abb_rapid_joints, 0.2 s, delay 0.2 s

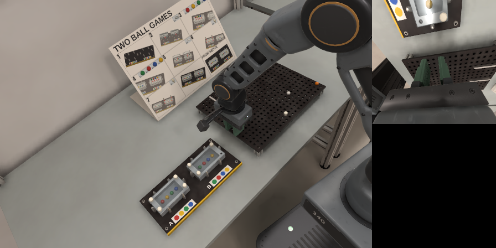R joints 73 27 119 0 34 -82, 176 -374 49, 0 0 -100, 18 -98 0, 22. Torso joints 503. Base. Camera 459 50 751, -19 -59 -78, -83 52 -19
MoveAbsJ [72.6,27.0,119.2,-0.4,33.7,-82.4], vmax, fine, tool0;
g_MoveTo 22.1;
Set_torso [503.4];
Set_base [0.0,0.0,0.0];

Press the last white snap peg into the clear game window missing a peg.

MoveAbsJ [87.4,22.3,127.3,-0.3,30.1,-96.7], vmax, fine, tool0;
Set_base [0.0,-0.1,0.0];
